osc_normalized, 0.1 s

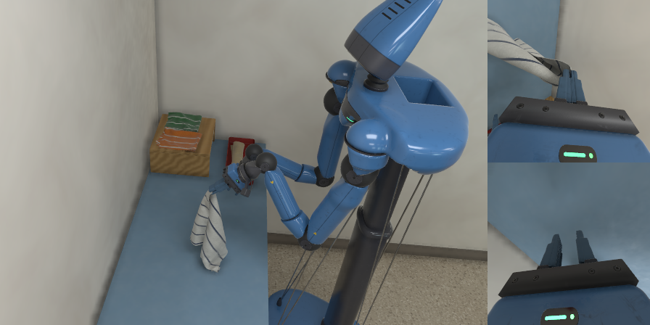R 448 -228 984, 32 0 -95, -89 34 -30, 30. L 527 74 1229, 79 0 -61, 61 0 79, 2. Base. Camera 472 1289 2245, -3 -81 -59, -100 -3 9

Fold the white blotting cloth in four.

[0.000, 0.000, 0.000, 0.000, 0.000, 0.000, 0.36, 0.022, 0.016, -0.040, 0.000, 0.000, 0.000, 1.00, 0.000, 0.000, 0.000]
